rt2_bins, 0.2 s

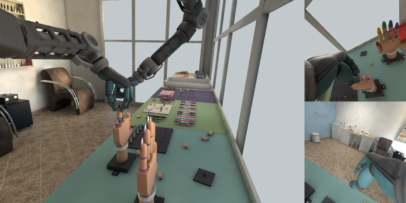R 199 -137 179, -16 32 -93, 72 68 11, 16, tips 15 25 125, 15 68 125, 7 44 74, -10 40 66. L 5 -15 233, -1 0 -100, 64 77 -1, 9, tips 15 -34 124, 24 -57 125, 6 -58 125, -10 -43 56. Camera -503 283 425, 72 -63 -28, -66 -75 2

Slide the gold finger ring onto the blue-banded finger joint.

0 131 128 127 127 128 129 213 128 128 128 128 128 128 128 128 128 128 128 128 128 128 128 128 128 128 255 128 128 128 128 128 128 128 128 128 128 128 128
